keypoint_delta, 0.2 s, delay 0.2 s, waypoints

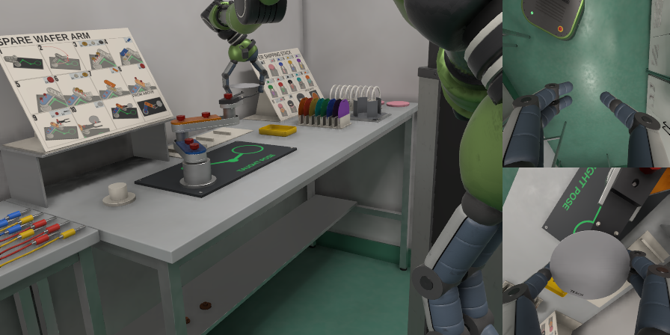R -30 206 1468, 0 100 0, -98 0 -19, 83, tips 0 -49 145, 12 52 146, -12 51 146. L 126 171 177, 0 100 0, 60 0 -80, 40, tips 0 29 145, 12 -28 146, -12 -28 147. Base. Camera 403, -2 30 95, 100 6 0

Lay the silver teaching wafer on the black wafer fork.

R499512499487500497514501505t500503500i500497500m500497500 L500500500502500497497500504t500500500i500500500m500500500 B500501500
